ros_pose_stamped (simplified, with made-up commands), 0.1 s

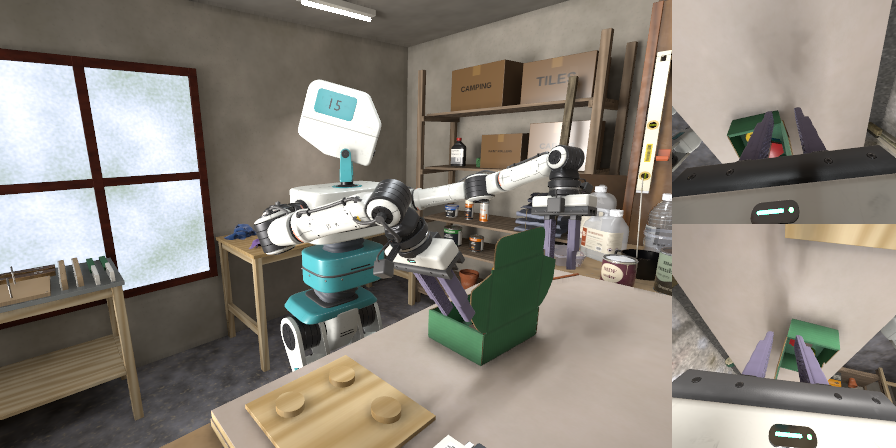R 639 -172 194, 14 54 -83, -99 3 -15, 38. L 648 216 202, 14 -21 -97, 99 -2 15, 38. Base. Camera 1022 -702 502, -80 55 -22, 57 82 -3
right_pose: {position: {x: 0.6393, y: -0.1721, z: 0.1936}, orientation: {x: -0.682, y: 0.671, z: 0.148, w: 0.252}}
right_gripper: {position: 0.0378}
left_pose: {position: {x: 0.6477, y: 0.2157, z: 0.2017}, orientation: {x: 0.715, y: 0.687, z: -0.023, w: 0.127}}
left_gripper: {position: 0.0380}
base: {forward: 0.0000, left: 0.0000, turn_left: 0.000}

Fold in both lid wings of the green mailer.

right_pose: {position: {x: 0.6399, y: -0.1668, z: 0.1930}, orientation: {x: -0.681, y: 0.672, z: 0.147, w: 0.252}}
left_pose: {position: {x: 0.6480, y: 0.2101, z: 0.2016}, orientation: {x: 0.715, y: 0.687, z: -0.023, w: 0.127}}
